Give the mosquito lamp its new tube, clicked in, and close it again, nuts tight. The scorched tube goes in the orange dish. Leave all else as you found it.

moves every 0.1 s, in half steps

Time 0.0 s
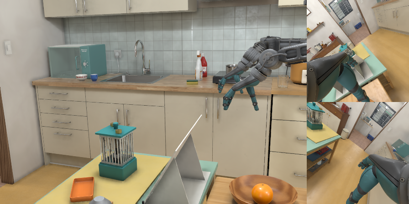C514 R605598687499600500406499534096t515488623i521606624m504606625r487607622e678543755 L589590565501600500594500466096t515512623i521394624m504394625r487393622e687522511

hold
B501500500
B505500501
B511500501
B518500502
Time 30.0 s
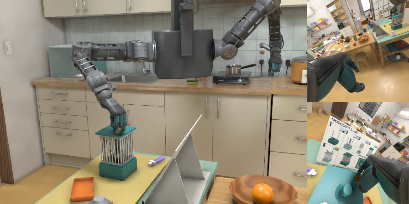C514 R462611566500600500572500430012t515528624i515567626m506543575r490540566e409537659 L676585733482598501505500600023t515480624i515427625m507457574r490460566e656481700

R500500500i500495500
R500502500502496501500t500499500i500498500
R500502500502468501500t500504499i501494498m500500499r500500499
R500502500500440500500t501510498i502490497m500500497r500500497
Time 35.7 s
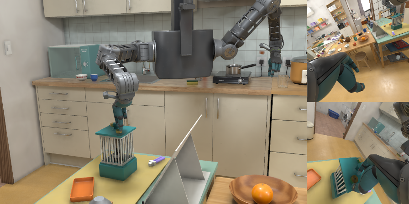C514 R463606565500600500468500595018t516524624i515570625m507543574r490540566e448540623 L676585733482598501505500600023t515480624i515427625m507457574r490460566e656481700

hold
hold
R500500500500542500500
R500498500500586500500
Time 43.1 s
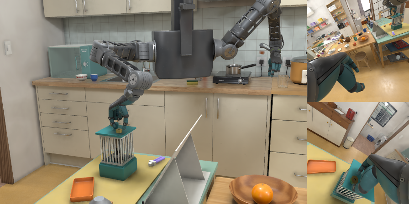C514 R462606565500600500418500558019t515523624i515570625m506543573r490540566e440535627 L676585733482598501506500600023t515480624i515427625m507457574r490460566e656481700

R499498497500616500500
R501500498500616500500e530524485
R502502501500616500500
R500502500500614500500
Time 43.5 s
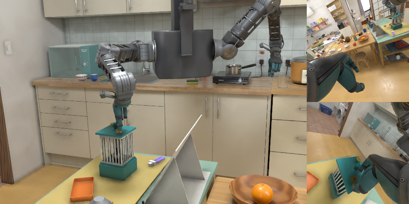C514 R463606565500600500488500599019t515523624i515570625m506543574r490540566e447539623 L676585733482598501505500600023t515480624i515427625m507457574r490460566e656481700

R499502502502614501500
R497500501502616501500
R497500501500616500500e434502537 Le500500500
R498500499500616500500
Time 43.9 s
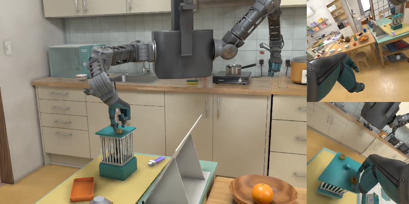C514 R462606565499600500564500577019t515523624i515570625m506543574r490540566e439542627 L676585733482598501505500600023t515480624i515427625m507457574r490460566e656481700

R499502502500616500500
R499502502500616500500
R499500502497616501500
R500502500497616501500
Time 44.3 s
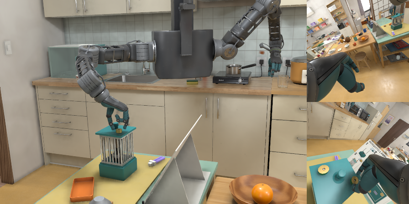C514 R462607565499600501600501504019t515523624i515570625m506543574r490540566e421541642 L676585733482598501505500600023t515480624i515427625m507457574r490460566e656481700

R501506503498614499500
R501508503498602499500
R501508503497588501500
R502508501497574501500
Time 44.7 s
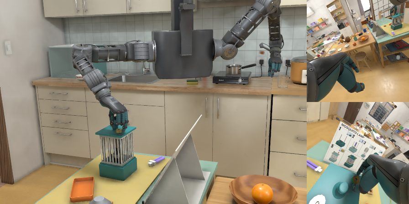C514 R462608565499600501579501439019t515523624i515570625m506543574r490540566e410540657 L676585733482598501505500600023t515480624i515427625m507457574r490460566e656481700

R502504501498544499500
R502502501498516499500
hold
hold
R500500500500500500500t500501500i500499500
